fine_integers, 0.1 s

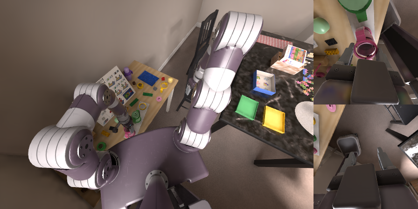R 334 -385 306, 1 0 -100, 0 -100 0, 68. L 285 98 129, -16 5 -99, -83 -55 11, 67. Base. Camera 3 -22 934, 44 -15 -89, -32 -95 0
33402,-38536,30640,-31405,-43,-92,6799,28473,9814,12858,27267,-14718,-2557,6707,0,0,0

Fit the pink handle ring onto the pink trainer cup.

33421,-38524,30636,-31417,-44,-90,6799,28415,9890,12654,27246,-14696,-2682,5729,1,0,-1
